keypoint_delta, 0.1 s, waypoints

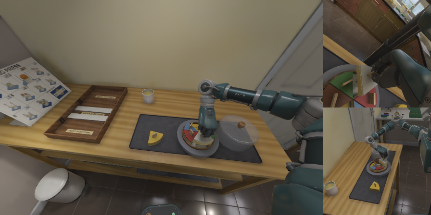R 219 474 289, 0 100 -6, -5 -6 -100, 1, tips 14 39 124, 23 55 125, 6 55 125, -10 42 56, -22 42 51. Base. Camera 1596, 0 71 70, 100 0 0

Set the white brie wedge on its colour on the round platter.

R499508500500499495501500504t500513496i499494497m501493496r500500500l500500500 B500501500
